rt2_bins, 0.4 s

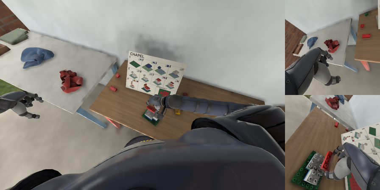R 339 -162 88, 0 0 -100, 82 57 0, 39, tips 15 10 124, 15 82 126, 6 45 62, -10 43 56, -22 42 51. L 398 369 318, 0 1 -100, -100 0 0, 40, tips 15 -9 124, 15 -84 126, 6 -43 74, -10 -40 66, -21 -39 59. Base. Head -17 60. Camera 114 -20 706, 48 -15 -87, -29 -96 0

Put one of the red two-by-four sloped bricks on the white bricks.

0 123 126 119 126 129 124 191 128 128 128 128 128 128 128 128 128 128 128 128 128 128 128 128 128 128 128 128 128 150 128 128 128 128 128 128 128 128 128 128 128 128 128 128 128 128 128 128 128 128
